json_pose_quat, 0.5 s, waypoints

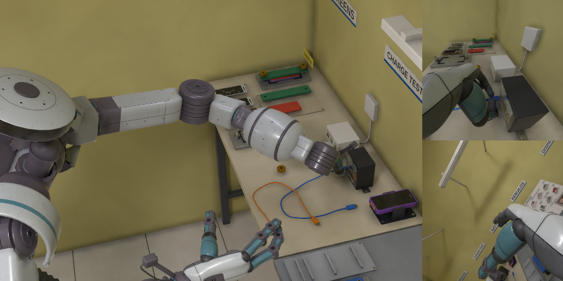R 636 -288 502, 31 95 8, 95 -31 5, 119, tips 21 -14 152, 30 130 154, 6 130 155. L 945 389 39, 47 17 -86, 36 -93 1, 0, tips 24 -42 133, 27 -69 136, 9 -55 81. Base. Camera 668 -1231 1483, -7 78 -63, 100 3 -7
{"right": {"position": [0.636, -0.288, 0.502], "rotation": [0.416, -0.537, -0.415, -0.605], "gripper": 0.119, "thumb": [0.021, -0.014, 0.152], "index": [0.030, 0.130, 0.154], "middle": [0.006, 0.130, 0.155]}, "left": {"position": [0.945, 0.389, 0.039], "rotation": [0.044, -0.949, -0.176, -0.258], "gripper": 0.000, "thumb": [0.024, -0.042, 0.133], "index": [0.027, -0.069, 0.136], "middle": [0.009, -0.055, 0.081]}, "base": [0.000, 0.000, 0.000]}

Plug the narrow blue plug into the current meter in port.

{"left": {"position": [0.949, 0.390, 0.039], "rotation": [0.044, -0.949, -0.175, -0.259], "thumb": [0.025, -0.046, 0.131], "index": [0.028, -0.064, 0.134], "middle": [0.009, -0.056, 0.081]}}
